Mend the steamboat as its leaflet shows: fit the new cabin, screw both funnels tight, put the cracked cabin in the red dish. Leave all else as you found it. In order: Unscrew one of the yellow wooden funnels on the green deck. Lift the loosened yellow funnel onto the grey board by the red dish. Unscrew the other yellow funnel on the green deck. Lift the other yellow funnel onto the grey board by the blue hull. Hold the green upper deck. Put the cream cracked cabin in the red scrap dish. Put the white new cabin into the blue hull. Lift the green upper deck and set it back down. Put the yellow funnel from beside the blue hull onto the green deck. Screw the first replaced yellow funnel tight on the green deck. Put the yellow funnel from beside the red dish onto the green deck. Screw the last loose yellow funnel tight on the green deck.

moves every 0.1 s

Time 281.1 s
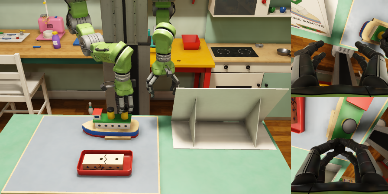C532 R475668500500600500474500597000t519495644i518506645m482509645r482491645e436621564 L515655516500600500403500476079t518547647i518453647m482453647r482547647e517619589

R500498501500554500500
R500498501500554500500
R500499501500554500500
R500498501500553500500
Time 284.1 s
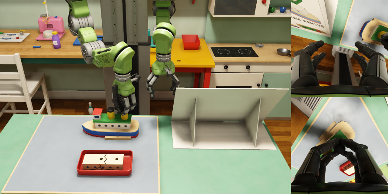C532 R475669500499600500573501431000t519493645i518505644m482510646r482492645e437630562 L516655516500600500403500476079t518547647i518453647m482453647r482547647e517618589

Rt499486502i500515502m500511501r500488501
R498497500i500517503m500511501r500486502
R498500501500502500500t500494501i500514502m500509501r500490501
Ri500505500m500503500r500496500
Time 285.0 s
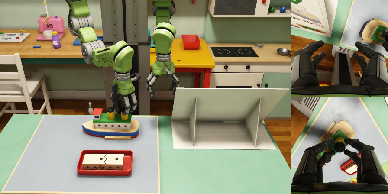C532 R475667500500600500571500429024t518480647i518520647m482520647r482480647e437629562 L515655516500600500403500476079t518547647i518453647m482453647r482547647e517619589

R499488501
R499484501
R500483501
R500485501
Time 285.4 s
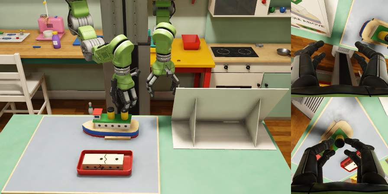C532 R475661500500600500571500429024t518480647i518520646m482520647r482480647e437626562 L515655516500600500403500476079t518547647i518453647m482453647r482547647e517619589

R500490501
R499495501
hold
Re497490504
Re497490504
Re497490504
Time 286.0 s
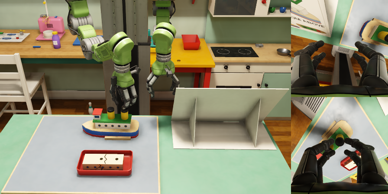C532 R475659500500600500571500429024t518480647i518520646m482520647r482480647e438624561 L515655516500600500403500476079t518547647i518453647m482453647r482547647e517619589

R500500501
R500501501
Re497491504
Re497491504
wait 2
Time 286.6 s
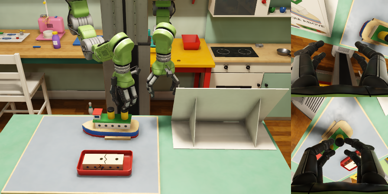C532 R475660500500600500571500429024t518480647i518520646m482520647r482480647e438624561 L515655516500600500403500476079t518547647i518453647m482453647r482547647e517619589

R498493503t500494500i500506500m500505500r500494500
R494486505t500488500i500511500m500511500r500489500
R485482511t500484500i500516500m500516500r500484500
R474483517t500483500i500518500m500518500r500482500
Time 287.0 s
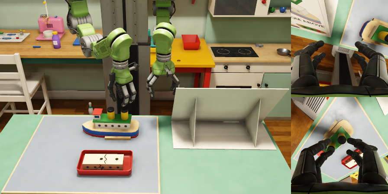C532 R472655502500600500571500429045t518469647i518530647m482530647r482470647e436621564 L516655516500600500403500476079t518547647i518453647m482453647r482547647e517618589

R463487525t500483500i500518500m500518500r500482500
R454492530
R450496532
R451499532
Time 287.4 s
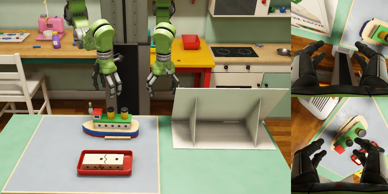C532 R455651513501600499571499429078t518453647i518547647m482547647r482453647e425617579 L515655516500600500403500476079t518547647i518453647m482453647r482547647e517618589

R457500528
R465501523501500501500
R474501517m500501500
R482501512
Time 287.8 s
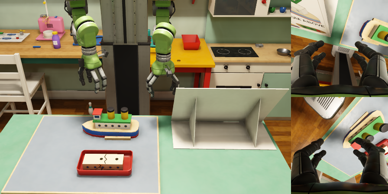C532 R440651523501600499571499429079t518452647i518547647m482547647r482453647e419617592 L515655516500600500403500476079t518547647i518453647m482453647r482547647e517618588

R490500507
hold
hold
hold
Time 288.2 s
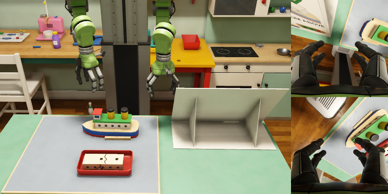C532 R437651524500600500571500429079t518452647i518547647m482548647r482453647e418616594 L515655516500600500403500476079t518547647i518453647m482453647r482547647e517619589

hold
hold
hold
R500500501
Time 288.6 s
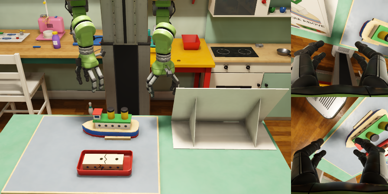C532 R437651524500600500571500429079t518452647i518547647m482548647r482453647e418616593 L515655516500600500403500476079t518547647i518453647m482453647r482547647e517619589

hold
hold
hold
hold
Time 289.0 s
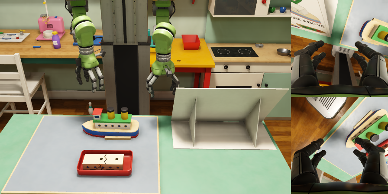C532 R437651524500600500571500429079t518452647i518547647m482548647r482453647e418616593 L515655516500600500403500476079t518547647i518453647m482453647r482547647e517619589

done
